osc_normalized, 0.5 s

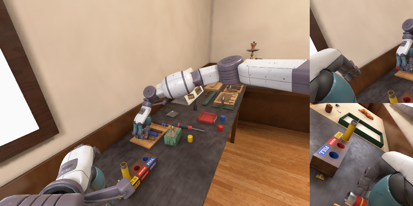R 856 -153 81, -2 9 -100, 4 99 9, 21, tips 21 36 153, 34 77 155, 9 78 154. L 646 228 265, 27 -37 -89, -86 32 -40, 119, tips 22 14 152, 30 -130 154, 6 -130 154. Base. Camera 327 346 592, 59 -70 -40, -79 -61 -10

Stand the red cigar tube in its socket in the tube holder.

[-0.124, 0.189, 0.192, 0.313, 0.329, -0.348, 0.89, 0.000, 0.000, 0.000, 0.000, 0.000, 0.000, 0.000, 0.000, 0.000, 0.000, 0.000, 0.000, 0.000, 0.000, 0.000, -1.00, 0.000, 0.000, 0.000, 0.000, 0.000, 0.000, 0.000, 0.000, 0.000, 0.000, 0.000, 0.000]
